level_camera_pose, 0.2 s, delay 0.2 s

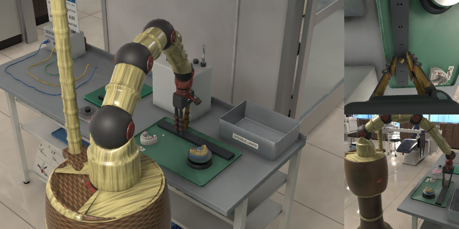R 48 1307 1926, -1 100 -1, -64 -1 -76, 32. Base. Camera 1355, 0 54 84, 100 0 0
R512827732499600499436499424032 B500500500

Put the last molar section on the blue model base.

R512828732500600499436499424014
